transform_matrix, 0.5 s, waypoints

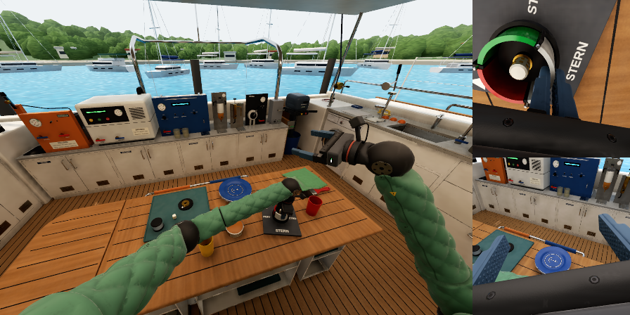R 630 -239 568, 76 63 -16, 65 -72 26, 110. L 701 -254 86, 0 0 -100, -100 5 0, 5. Camera 152 -6 811, 84 0 -54, 0 -100 0
right matrix: -0.047 0.648 0.760 0.630 0.296 -0.718 0.630 -0.239 0.954 0.255 -0.158 0.568; gripper: 0.110
left matrix: -0.046 -0.999 -0.001 0.701 -0.999 0.046 0.005 -0.254 -0.005 0.002 -1.000 0.086; gripper: 0.005

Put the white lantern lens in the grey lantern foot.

right matrix: -0.048 0.648 0.760 0.630 0.297 -0.718 0.630 -0.239 0.954 0.256 -0.158 0.568
left matrix: -0.046 -0.999 -0.002 0.701 -0.999 0.046 0.006 -0.254 -0.005 0.002 -1.000 0.087; gripper: 0.019
